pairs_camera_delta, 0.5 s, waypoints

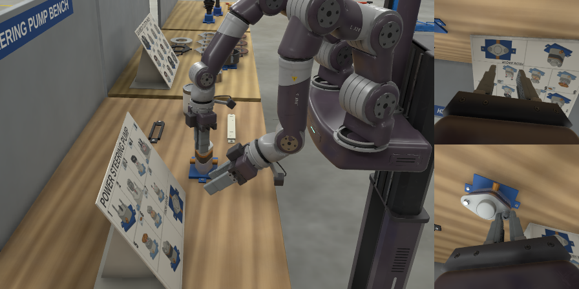R -47 7 1336, -3 89 46, 48 42 -77, 17. L -9 91 1079, -76 49 43, -20 45 -87, 45. Base. Camera 729, 2 -89 -46

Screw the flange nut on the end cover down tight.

R: position x=+0 y=+0 z=-1 rotation rx=-0.1 ry=-6.0 rz=-3.0 grip=+6 | base forward=+0 left=+0 turn_left=+0.0
